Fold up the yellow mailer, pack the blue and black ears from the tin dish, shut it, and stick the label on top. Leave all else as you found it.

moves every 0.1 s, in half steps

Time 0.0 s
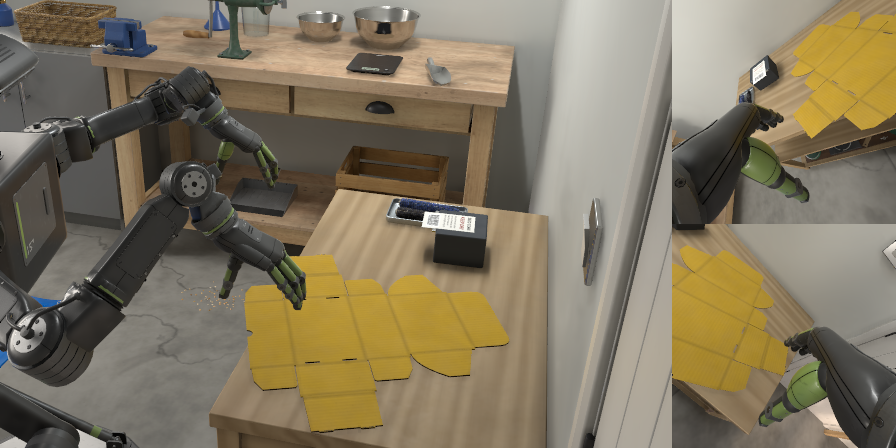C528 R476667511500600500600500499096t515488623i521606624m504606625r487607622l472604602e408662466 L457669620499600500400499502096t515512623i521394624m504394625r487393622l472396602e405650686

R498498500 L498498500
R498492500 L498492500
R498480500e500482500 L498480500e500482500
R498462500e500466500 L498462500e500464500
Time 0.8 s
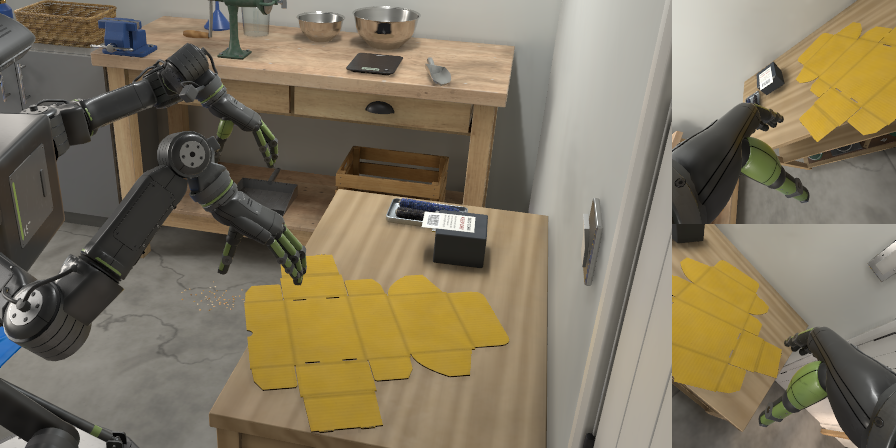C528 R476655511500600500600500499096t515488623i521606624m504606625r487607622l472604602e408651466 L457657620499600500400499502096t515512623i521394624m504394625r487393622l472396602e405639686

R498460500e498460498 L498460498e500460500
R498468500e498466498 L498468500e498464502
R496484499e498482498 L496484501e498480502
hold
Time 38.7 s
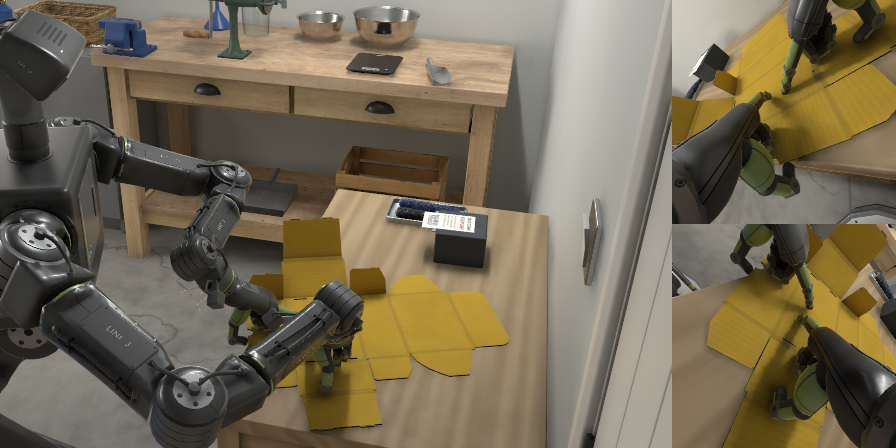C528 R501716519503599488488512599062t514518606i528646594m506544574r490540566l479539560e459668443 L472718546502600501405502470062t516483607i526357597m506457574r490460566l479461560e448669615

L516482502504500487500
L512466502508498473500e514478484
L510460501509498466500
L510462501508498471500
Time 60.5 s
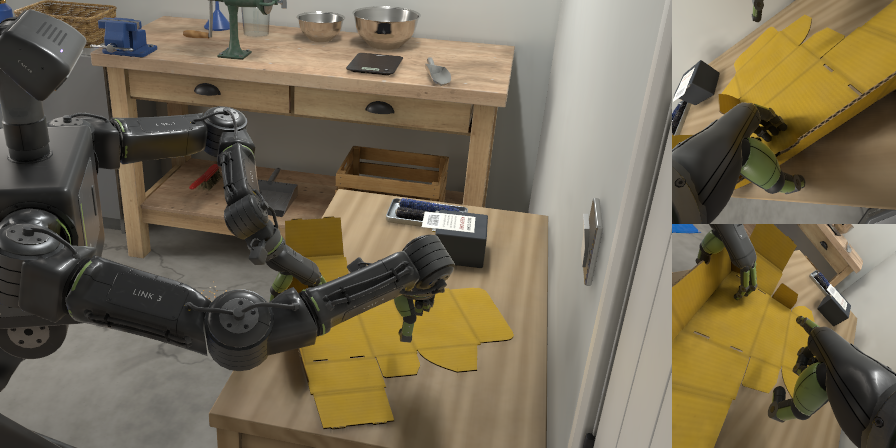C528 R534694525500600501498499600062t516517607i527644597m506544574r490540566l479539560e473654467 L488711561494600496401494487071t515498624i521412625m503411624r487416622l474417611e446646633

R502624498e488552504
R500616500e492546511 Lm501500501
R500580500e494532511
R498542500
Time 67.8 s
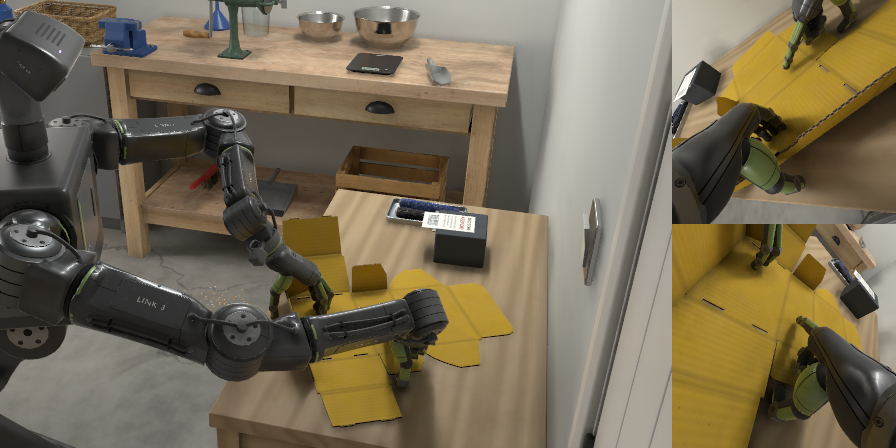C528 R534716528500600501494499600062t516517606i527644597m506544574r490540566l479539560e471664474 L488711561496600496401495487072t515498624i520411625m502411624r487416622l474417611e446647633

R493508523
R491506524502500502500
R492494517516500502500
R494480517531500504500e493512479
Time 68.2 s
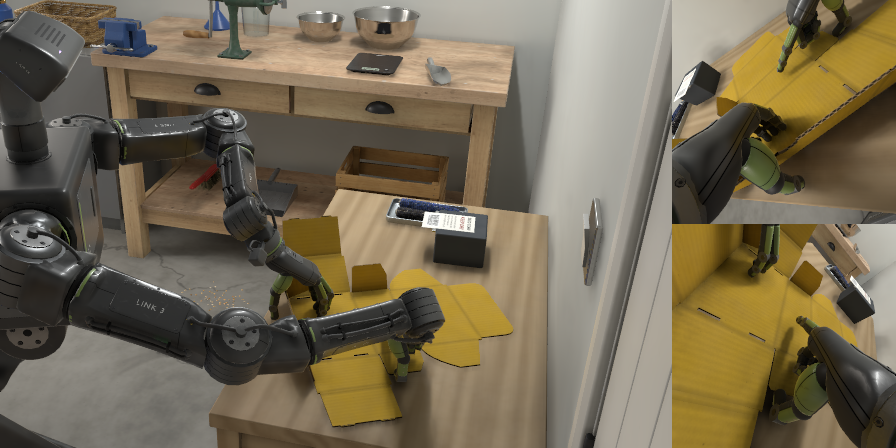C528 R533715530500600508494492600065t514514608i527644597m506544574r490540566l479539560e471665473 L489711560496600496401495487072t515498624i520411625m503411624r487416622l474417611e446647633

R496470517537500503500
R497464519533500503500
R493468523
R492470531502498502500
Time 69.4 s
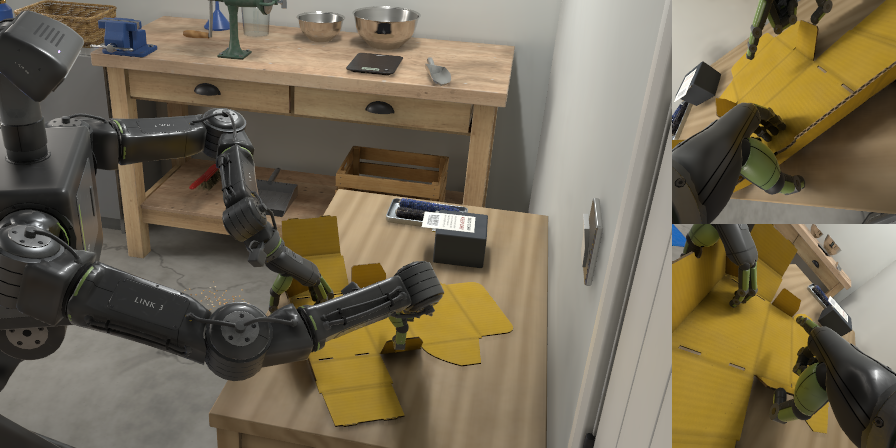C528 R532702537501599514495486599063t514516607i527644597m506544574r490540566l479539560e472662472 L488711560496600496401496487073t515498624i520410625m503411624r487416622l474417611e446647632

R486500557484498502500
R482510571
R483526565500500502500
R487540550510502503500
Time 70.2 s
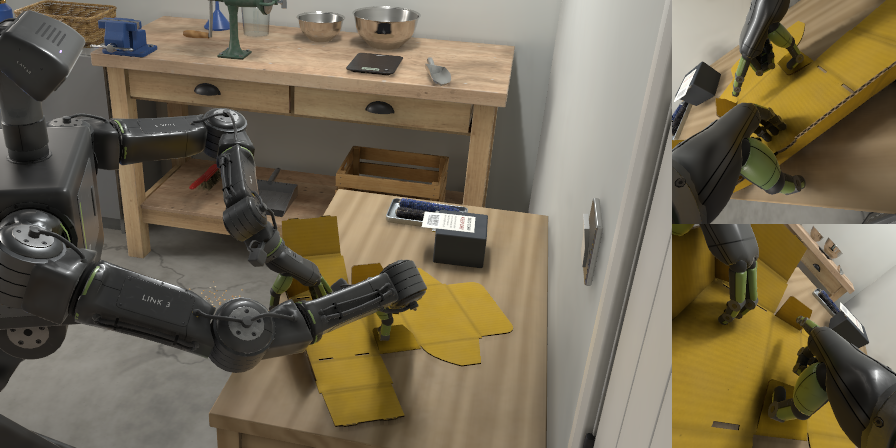C528 R527712556499598518494482598062t516517607i527644597m506544574r490540566l479539560e471667483 L489711560496600496401496487073t515498624i520411625m503411624r487416622l474417611e446647632

R500506502
R505474493496500499500e507478491
R507446481490500499500
R510426468484500500500
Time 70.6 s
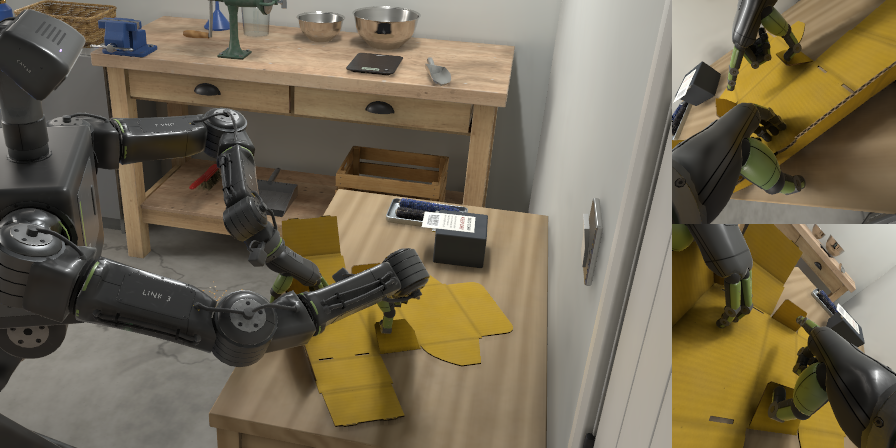C528 R528704554499599514494486599062t516517607i527644597m506544574r490540566l479539560e472664482 L489711560496600496401496487072t515498624i520411625m503411624r487416622l474417611e446647632

R507426452482500501500
R498448419484500498500 L492526499
R486478391486500500500 L492524499
R480492376486502500500e483498397
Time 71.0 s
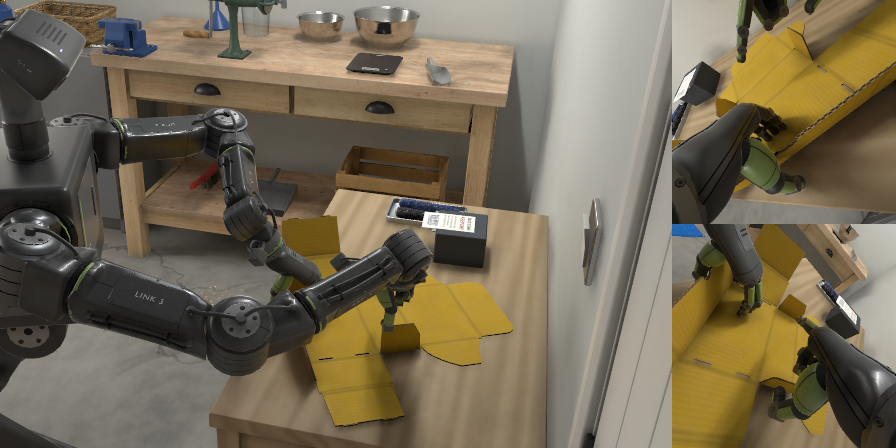C528 R527695535501600502495499600062t516517607i527644597m506544574r490540566l479539560e472658470 L489711560496600496401495487073t515498624i520411625m503411624r487416622l474417611e446647632

R476492376486502500500e477492400
R474496376484500500500e473492409
R470504379484500502500e465496414
R459520387486500502500e457502413
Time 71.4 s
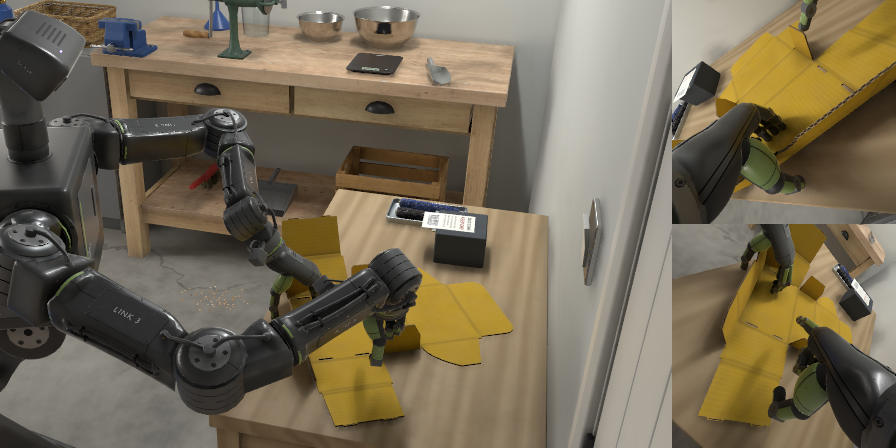C528 R520695508501600490495510599062t516517607i527644597m506544574r490540566l479539560e466657449 L489711560496600496401495487073t515498624i520411625m503411624r487416622l474417611e446647632

R448534394486500500500
R437542402484502500500
R425542414484502500500 L492524499
R406528437484500500500
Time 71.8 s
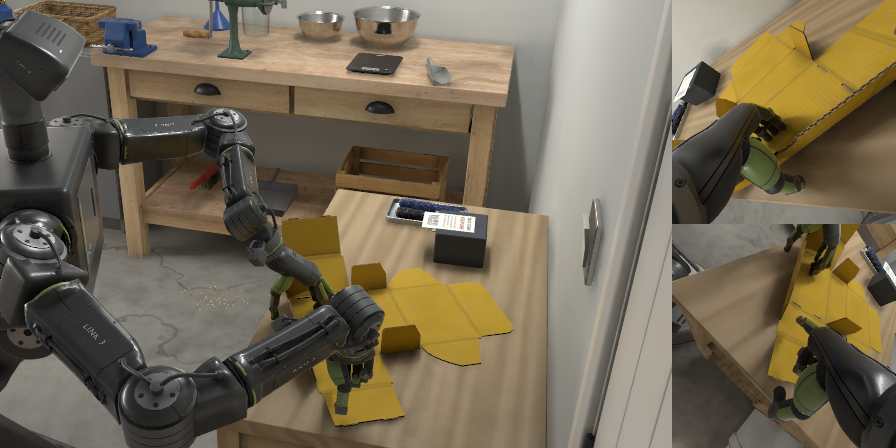C528 R505704488502598479496521598062t516517607i527644597m506544574r490540566l479539560e453658431 L489711560496600496401495487073t515498624i520411625m503411624r487416622l474417611e446647633

R397512458486500502500
R431502482492500501500
R475500498
hold
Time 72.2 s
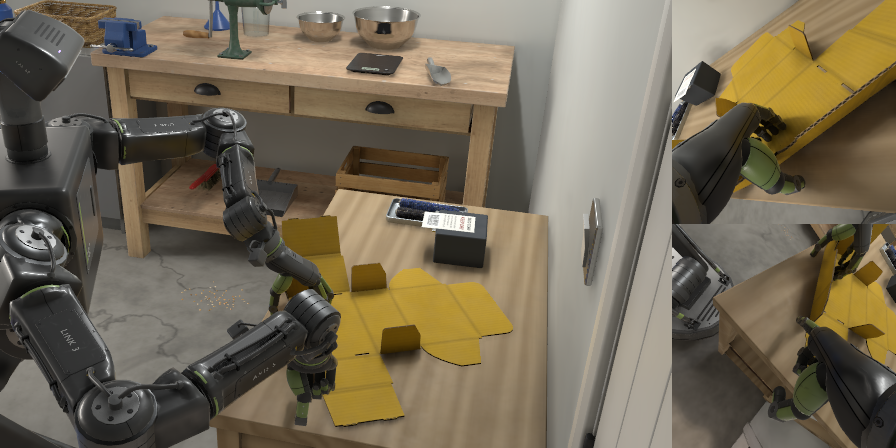C528 R493705484502597474496526597062t516517607i527644597m506544574r490540566l479539560e443657421 L488711560496600496401495487073t515498624i520410625m503410624r487416622l474417611e446647632

R503500504
R501500506
R494506531
R490512556
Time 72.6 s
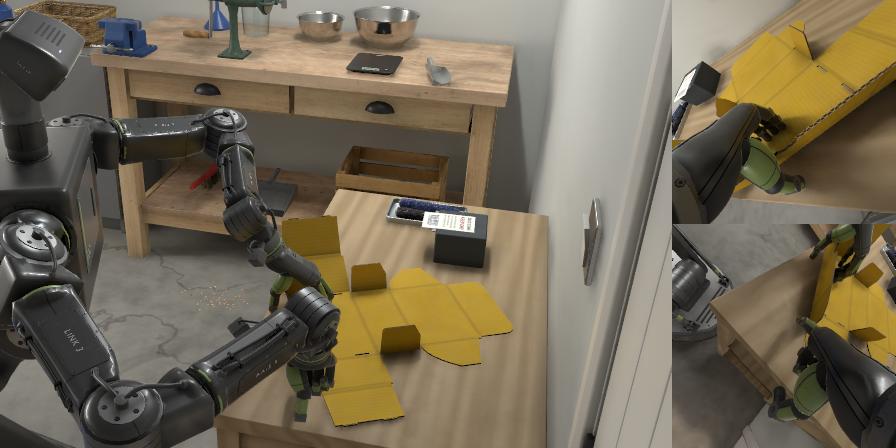C528 R492706488501597474496526597062t516517607i527644597m506544574r490540566l479539560e444657423 L488711560496600496401495487073t515498624i520410625m503411624r487416622l474417611e446647632

R505510550
R526504528
R544500512
R554498508e530494528
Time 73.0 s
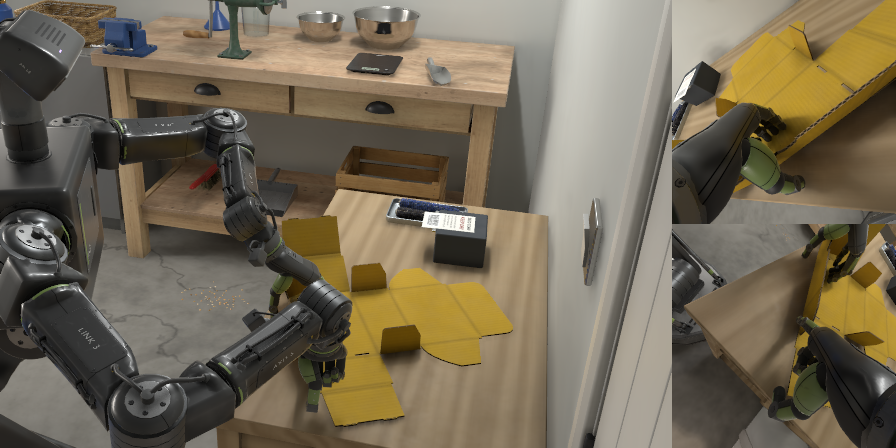C528 R498706493501597474496526597062t516517607i527644597m506544574r490540566l479539560e450660428 L488711560496600496401495487073t515498624i520410625m503411624r487416622l474417611e446647632

R555498516e533494534
R551498529i499501498e534502541
R540494541i497503496
R529492548i495504494
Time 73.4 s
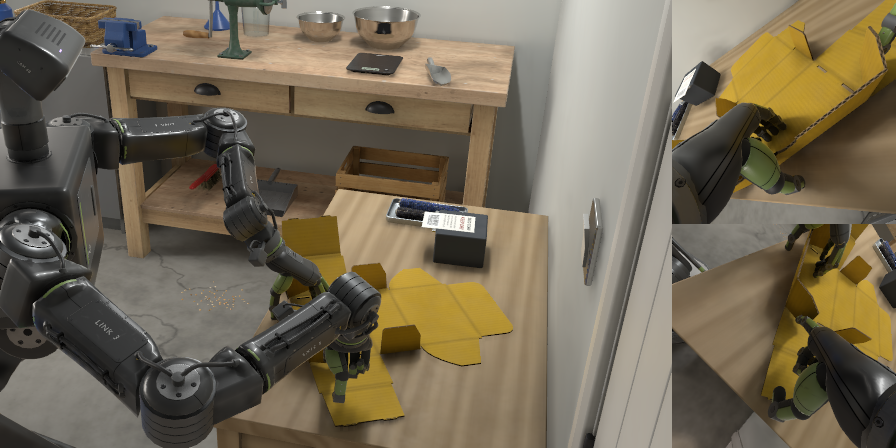C528 R508706500501597474496526597062t516517607i528644596m506544574r490540566l479539560e457660437 L489711560496600496401495487073t515498624i520410625m503411624r487416622l474417611e446647632

R514492553i494503495
R500494555i495502496
R487500552i498500499
R480504545i503499502
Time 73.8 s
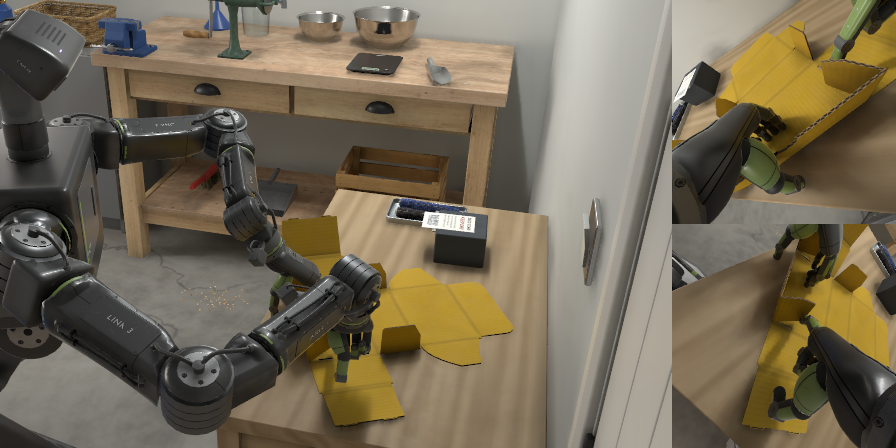C528 R507705511501597474496526597062t516517607i522644594m506544574r490540566l479539560e462660444 L489711560496600496401495487073t515498624i520410625m503411624r487416622l474417611e446647632

R477506534500496500500i507495507
R478506528500492500500i511495507
R477508520500490500500i511494507
R478508513498490500500i509497503
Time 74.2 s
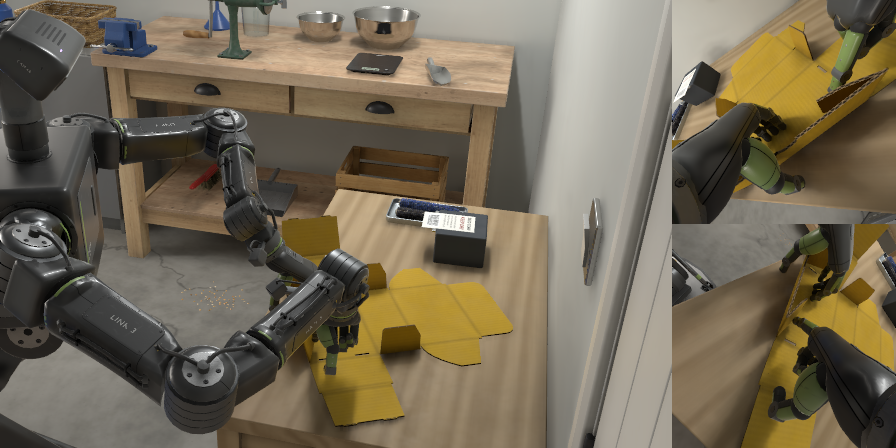C528 R502707516503597474491526596060t516517607i533639601m506544574r490540566l479539560e463662446 L489711560496600496401495487073t515498624i520410625m503411624r487416622l474417611e446647632

R485506506i502501499
R496502501i494506493
R513500490500506500500i488506493
R529498480500514500500i487506493
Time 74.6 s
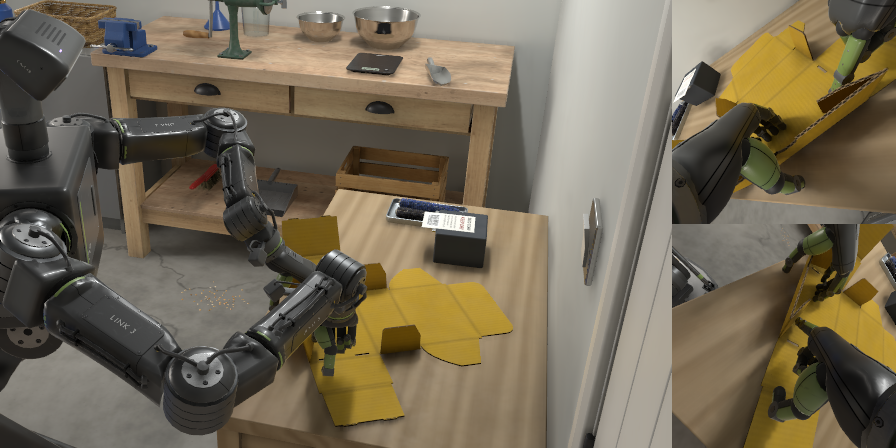C528 R503707515502596474493526596061t516517607i524643598m506544574r490540566l479539560e463662446 L489711560496600496401495487073t515498624i520410625m503411624r487416622l474417611e446647632

R539496464500512500500i488505492
R541492451i498505493
R543490445i506499501
R541484446500500500500i509497504
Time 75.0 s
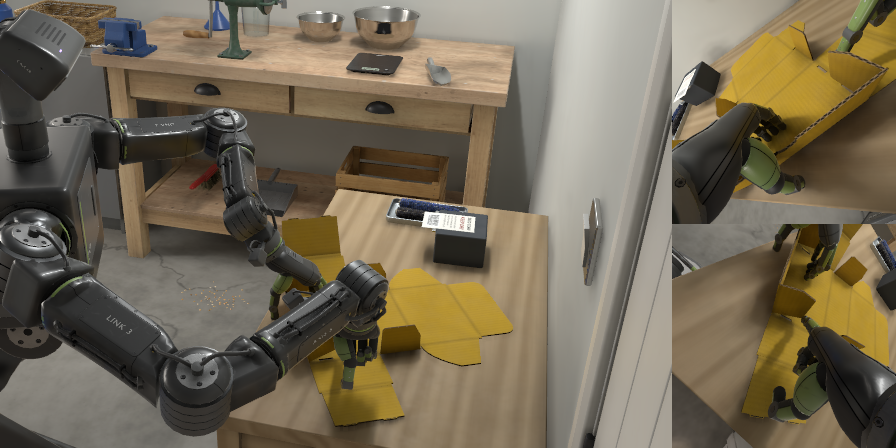C528 R511706505501597474496526596063t516517607i522646594m506544574r490540566l479539560e462661444 L489711560496600496401495487073t515498624i520410625m503411624r487416622l474417611e446647632

R530456457i506496505
R522430472i503499502e507462495
R512446488
R503480495
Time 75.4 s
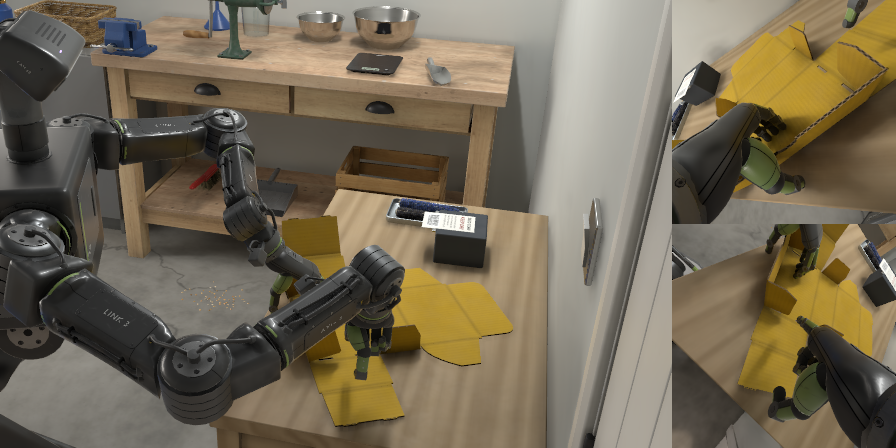C528 R515695499501597474496526596062t516517607i526644596m506544574r490540566l479539560e463655442 L489711560496600496401495487073t515498624i520410625m503411624r487416622l474417611e446647632

hold
Ri500500499
hold
Ri501500500
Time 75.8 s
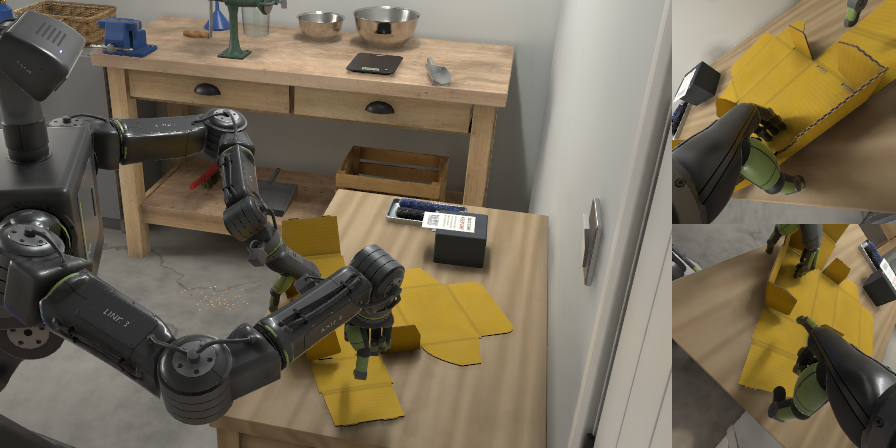C528 R515695499501596474496526596062t516517607i526644596m506544574r490540566l479539560e463655442 L489711560496600496401495487073t515498624i520410625m503411624r487416622l474417611e446647632

hold
Ri500499501
hold
hold
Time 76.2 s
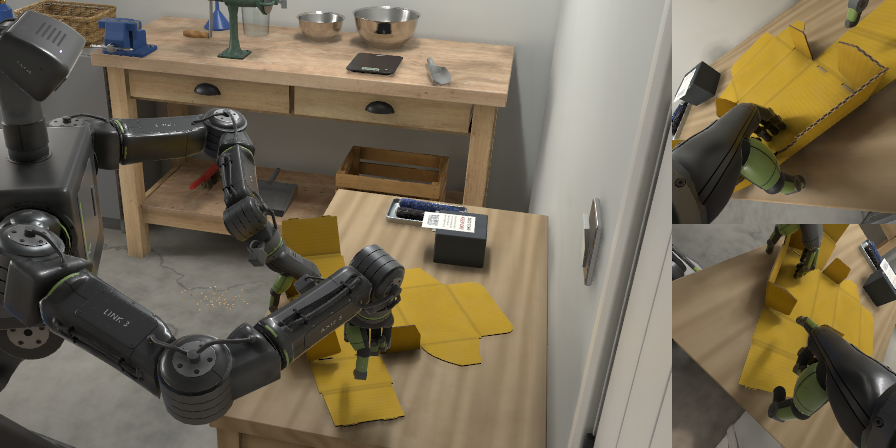C528 R515695499501596474496526596062t516517607i527643597m506544574r490540566l479539560e463655442 L489711560496600496401495487073t515498624i520410625m503411624r487416622l474417611e446647632

R519528481516494502500
R533560463533486503500
R527586466539484504500
R512592484535484503500
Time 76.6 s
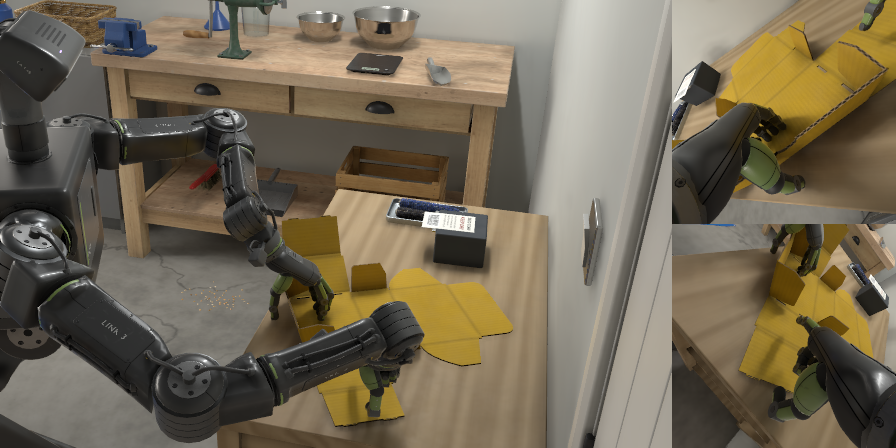C528 R520709494500600496487504599062t516517607i527643597m506544574r490540566l479539560e460661441 L489711560496600496401495487073t515498624i520410625m503411624r487416622l474417611e446647632

R502572498520490501500 L495524495
R500540502 L495524491
R500514502
L493524493
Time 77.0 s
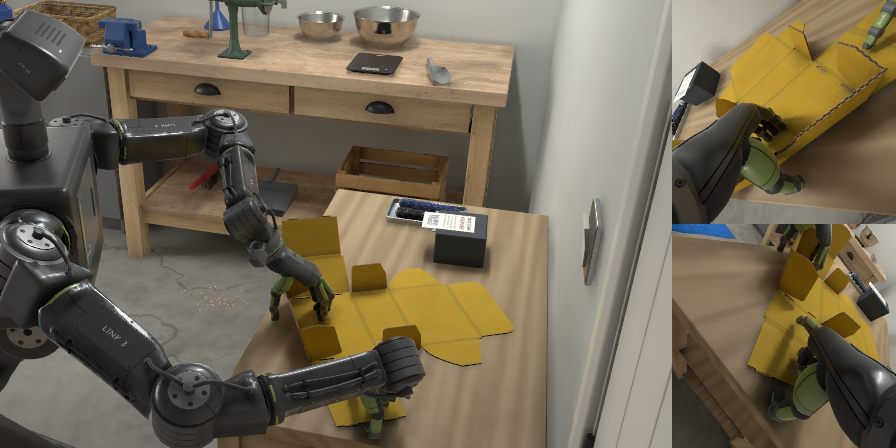C528 R520716495501600502484499599062t516517606i527643597m506544574r490540566l479539560e459667443 L489711560496600496401495487073t515498624i520410625m503411624r487416622l474417611e446647632

hold
R502508500
hold
R500508500
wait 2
R499508508
R499508518
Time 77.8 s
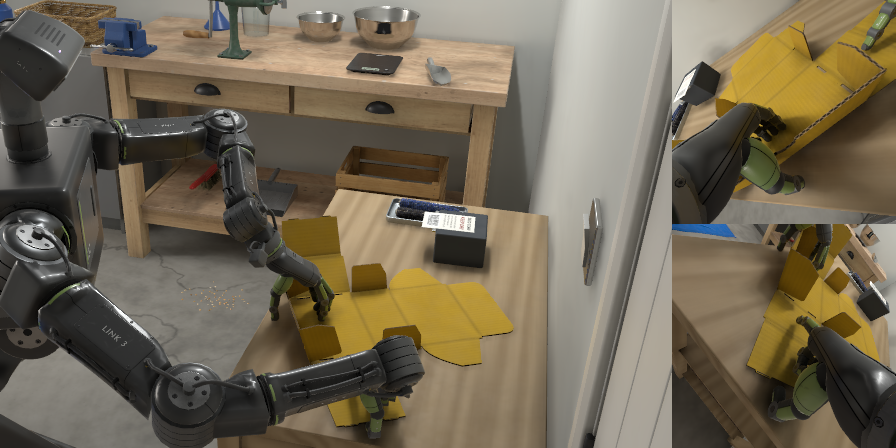C528 R520716496501600501484499599062t516517606i527643597m506544574r490540566l479539560e459667443 L489711560496600496401495487073t515498624i520410625m502411624r487416622l474417611e446647632

R496506527
R494504527502498502500
R496490517517500504500
R497476510531500508500
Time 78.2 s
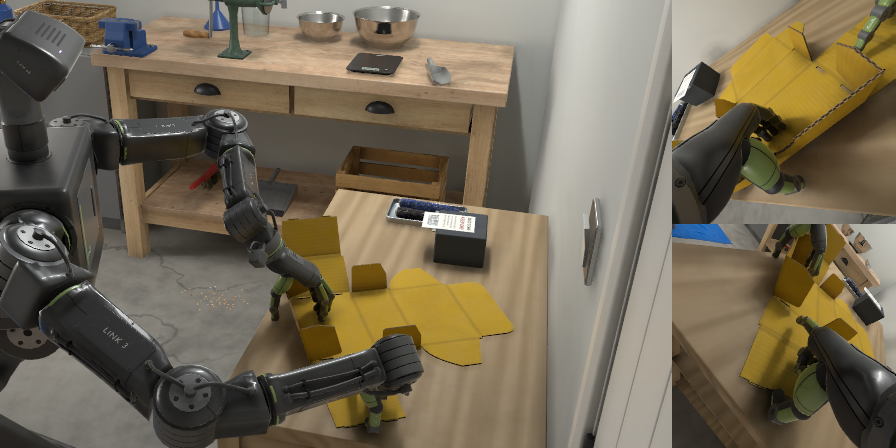C528 R519715498499600509484491598065t515514608i527643597m506544574r490540566l479539560e459668443 L489711559496600496401495487073t515498624i520411625m502411624r487416622l474417611e446647632

R497462510542500508500
R496454515546498507500e493508497
R493450523548498509500e496510501
R491448534546498509500
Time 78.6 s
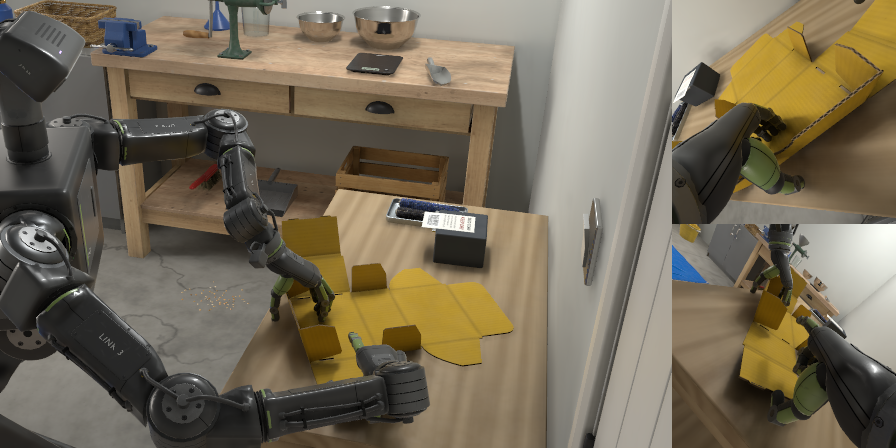C528 R519704500495592540486460591066t515513608i527643597m506544574r490540566l479539560e458669442 L489711559496600496401495487072t515498624i520411625m502411624r487416622l474417611e446647632

R488458544535498507500
R486472555521498505500
R484486559502498502500
R484492559486498500500
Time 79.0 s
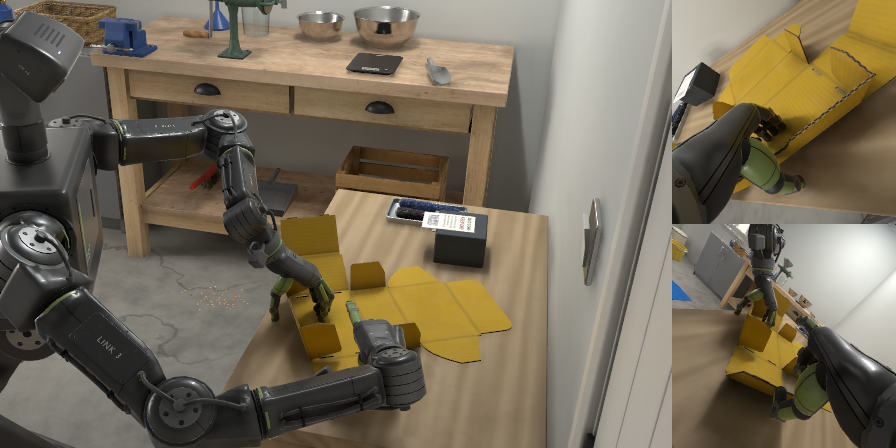C528 R517696508494588548486452586060t515518606i527643597m506544574r490540566l479539560e457671442 L489711559496600496401495487072t515498624i520410625m503411624r487416622l474417611e446647632

R485486553476498500500
R488476542471498498500
R494480525482500499500
R499488508
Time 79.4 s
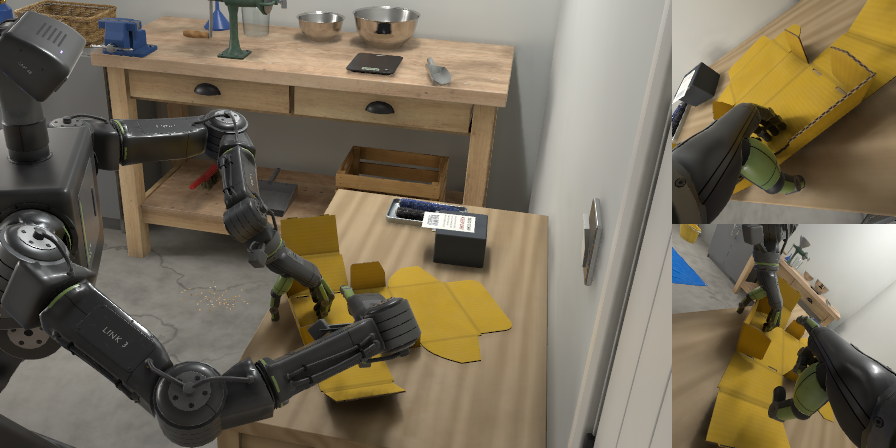C528 R515692515495594533485466593062t516517607i527643597m506544574r490540566l479539560e460666444 L489711559496600496401495487072t515498624i521410625m503412624r487416622l474417611e446647631

hold
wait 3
R500498500
hold
hold
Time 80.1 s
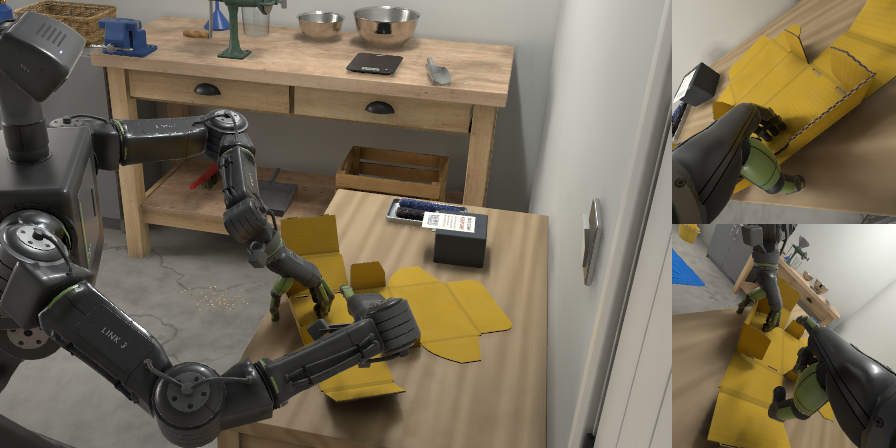C528 R515692514495594534485466593062t516517607i527643597m506544574r490540566l479539560e460666443 L489711559496600496401495487072t515498624i520410625m503412624r487416622l474417611e447647631

hold
R513504464498498500500
R522510428496498501500
R525526420496500501500e496488488
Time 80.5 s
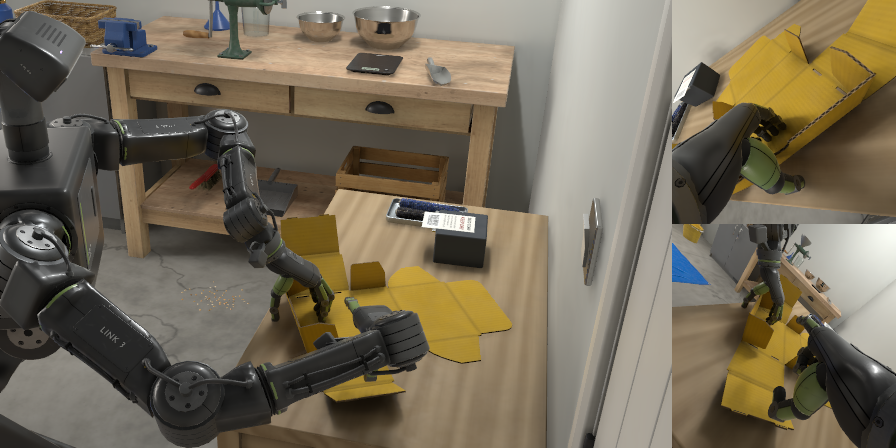C528 R518693505495594532484467593062t516517607i527643597m506544574r490540566l479539560e460665442 L489711559496600496401495487072t515498624i520410625m503412624r487416622l474417611e447647631

R520544432
R514566458500498500500
R506578485504498499500
R499558508506500501500
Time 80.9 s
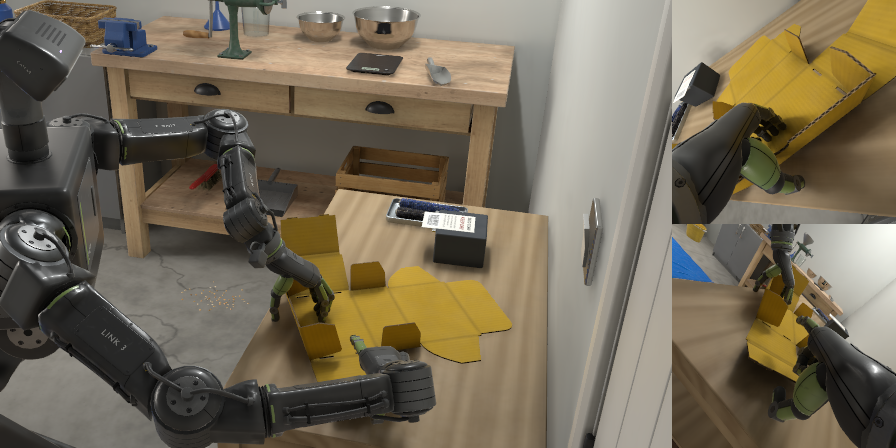C528 R520707497494594534484466592062t516517607i527643597m506544574r490540566l479539560e459668443 L489711559496600496401495487072t515498624i520410625m503412624r487416622l474417611e446647631

R495526521508500501500
R492504531508500501500
R491492538508500501500
R490476540507500503500
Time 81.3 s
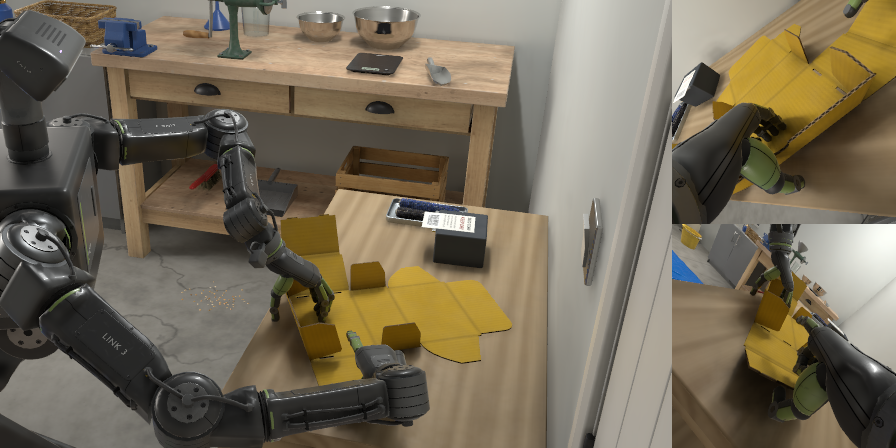C528 R518708504493592540484460590062t516517607i527643597m506544574r490540566l479539560e458671445 L489711559496600496401495487072t515498624i520410625m503412624r487416622l474417611e446647631

R490458540504500501500
R491448536e503484492
R492446531498500500500
R491450536492502499500
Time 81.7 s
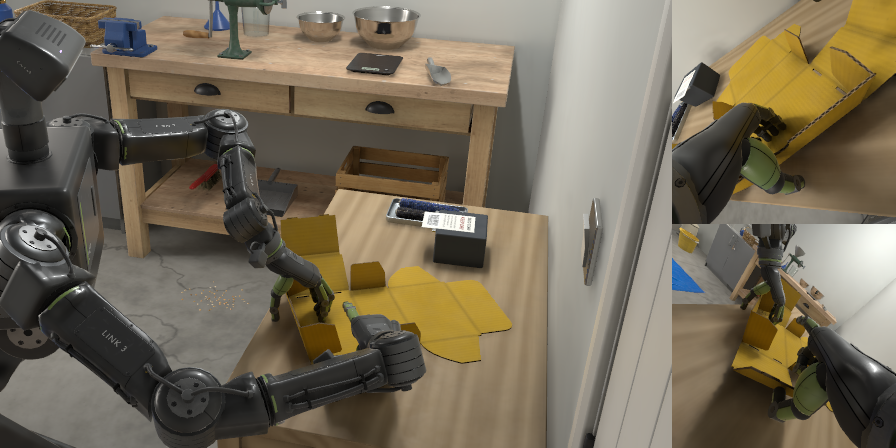C528 R517697512493592539484460590062t516517607i527643597m506544574r490540566l479539560e459669444 L489711559496600496401495487072t515498624i520410625m503412624r487416622l474417611e446647631

R490452544488500498500
R489456548483500496500
R487460552479500497500
R486464559477500495500
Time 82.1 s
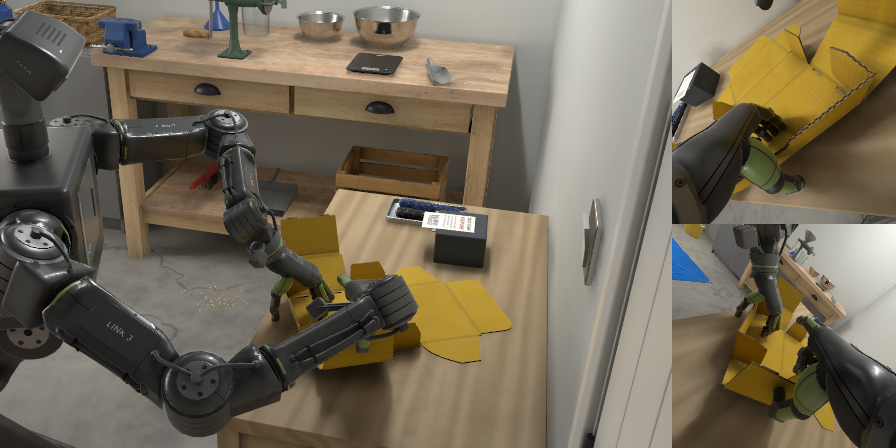C528 R514688521495596527484473595062t516517607i527643597m506544574r490540566l479539560e462664446 L489711559496600496401495487072t515498624i520410625m503412624r487416622l474417611e446647631

R483466563477500495500
R482468567486500498500
R482474569492500499500e521480535
R482486571e517488536
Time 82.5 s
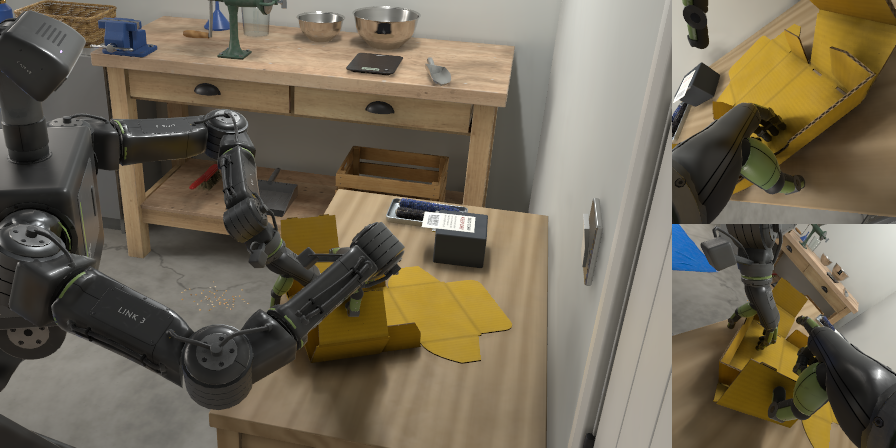C528 R510682536497599517483483597062t516517607i527643597m506544574r490540566l479539560e467659453 L489711559496600496401496487072t515498624i520410625m503412624r487416622l474417611e447647631

R482494571e513496536
R482506569e511504537
R486510557
R498488514
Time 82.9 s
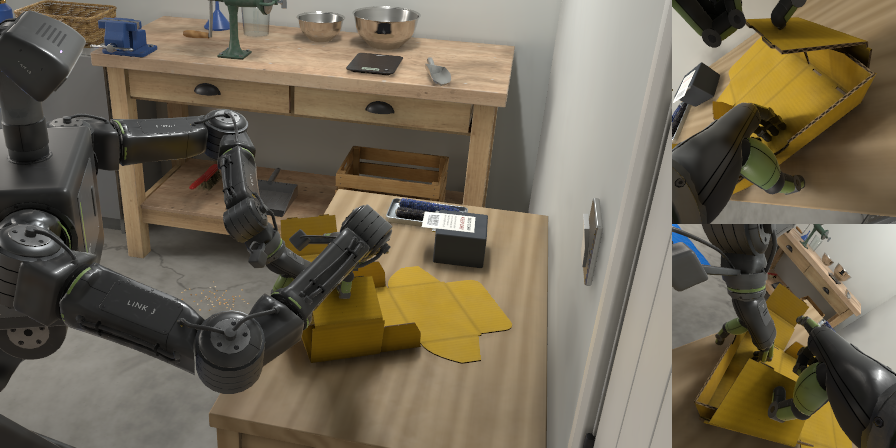C528 R507683549497599516483483597062t516517607i527643597m506544574r490540566l479539560e470659461 L489711559496600496401495487072t515498624i520410625m503412624r487416622l474417611e447647631

R510458470
R515444447
R513448450
R508466469
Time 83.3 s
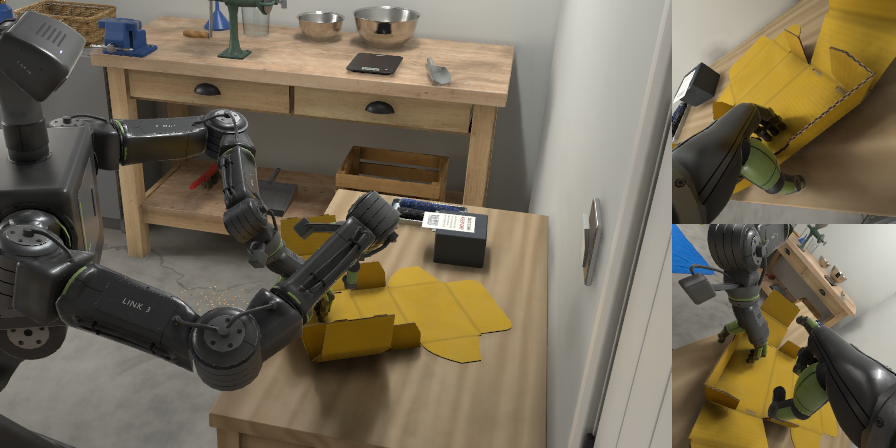C528 R509672539497599517483483597062t516517607i527643597m506544574r490540566l479539560e470654457 L489711559496600496401495487072t515498624i520410625m503412624r487416622l474417611e447647631

hold
hold
hold
Rt500500501i499499502
Rt501496508i496491510
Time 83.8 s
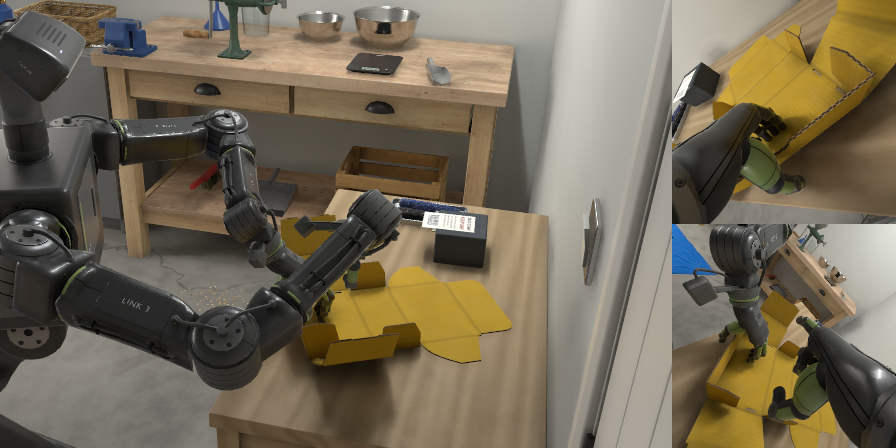C528 R509672539497599517483483597062t516517607i526643598m506544574r490540566l479539560e470654457 L489711559496600496401495487072t515498624i520410625m503412624r487416622l474417611e447647631

Rt503487515i492479519
Rt502476515i491469522
Rt499476508i493472517
Rt497484501
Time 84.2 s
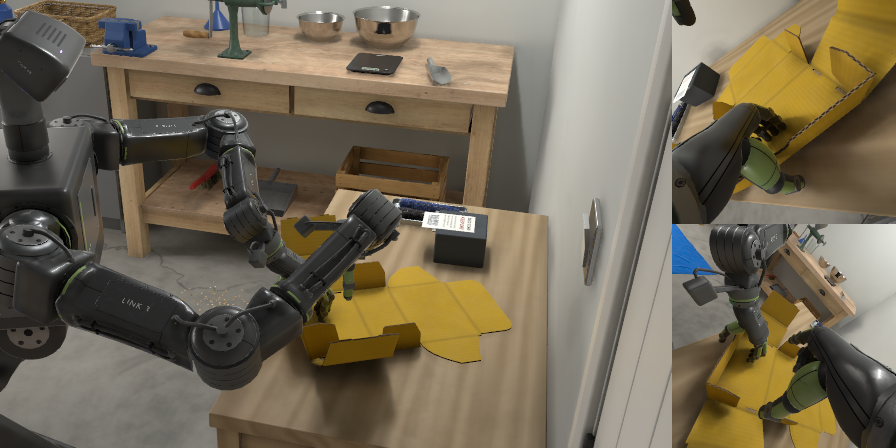C528 R509672539497599517483483597071t517491624i516610622m506544574r490540566l479539560e470654457 L489711559496600496401495487072t515498624i520410625m503412624r487416622l474417611e447647631

hold
hold
hold
R516504498497500494500t499511501i499489501
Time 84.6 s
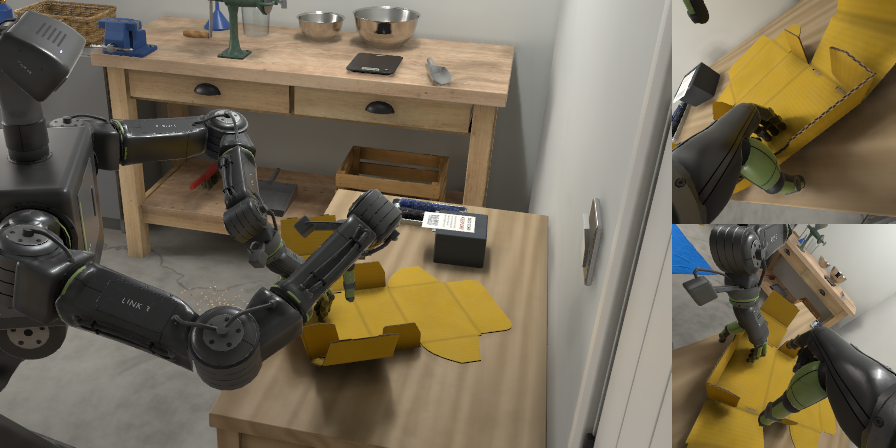C528 R509672539498599517483483597071t515488623i515604624m506544574r490540566l479539560e470654457 L489711559496600496401495487072t515498624i520410625m503412624r487416622l474417611e447647631

R532510495495500491500i500488501
R538514496494502489500t500513501i500487501
R536514497494502489500t500512500i500489500 L494522499
R536514497494500487500t500513500i500489500 L494520499496502517500
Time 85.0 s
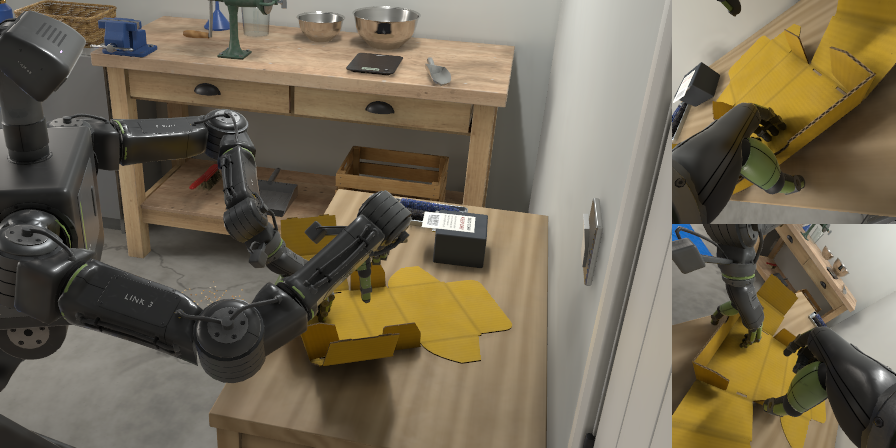C528 R517675538506599512483489598045t515505625i515586626m506544574r490540566l479539560e471653459 L489711559495600496401495487072t515498624i520411625m503412624r487416622l474417611e447647631

R536514497494500487500t500512500i500490500 L496516499494502525500
R534516497492500487500t500512500i500489500 L498516500492500531500
R532520499492500487500t500510500i500489500 L498516500492502531500
R529524502494502487500t500509500i500494500 L496516499494502531500e503498495
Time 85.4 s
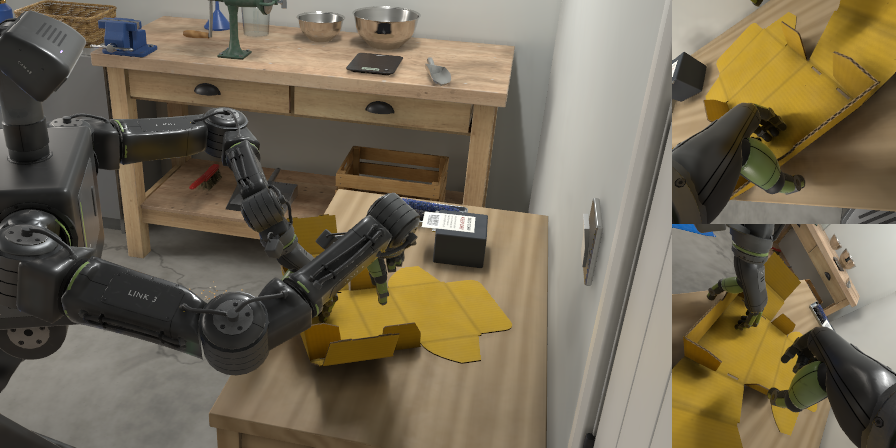C528 R525679537515599507482496598024t515519625i515573626m506544574r490540566l479539560e472652463 L490709559481598491403480488071t515498624i520411625m503413624r487416622l474417611e446646632

R525528504494502487500t500501500i500495499e503496506 L496516499494502531500
R521530507492500487500t501515497i502482496m500500498r500501498l500500498e501500508 L494516499492502531500
R517530508494500487500t500504499i500494499m500500499r500501500l501500500e503504510 L494516499492502531500
R515536508494500489500t501514497i501488497m500500498r500500498l501500498e499514508
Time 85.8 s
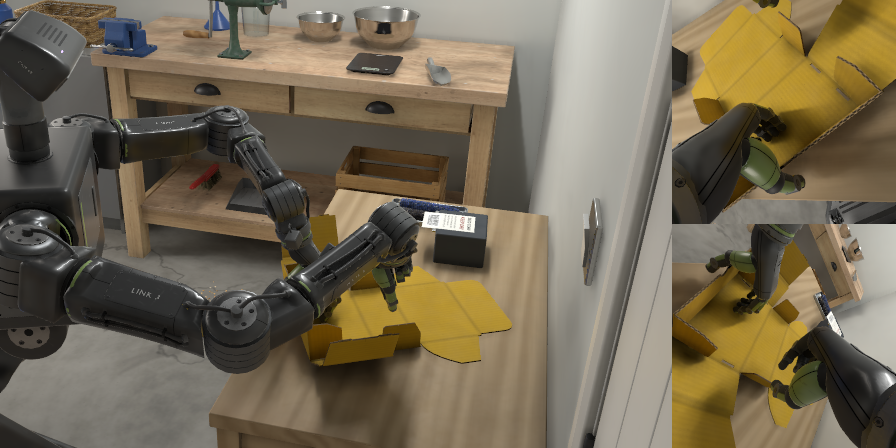C528 R530686539524597502482502598010t515528623i516562624m506544573r490541565l479539559e472652464 L491708560467594487407465489070t515498624i520412625m503414625r487416622l474417611e447645631

R513530508494500489500t500495501i499510502m500500501r500500501l500500501
R507520505i499509502
L486522498500502512500
hold
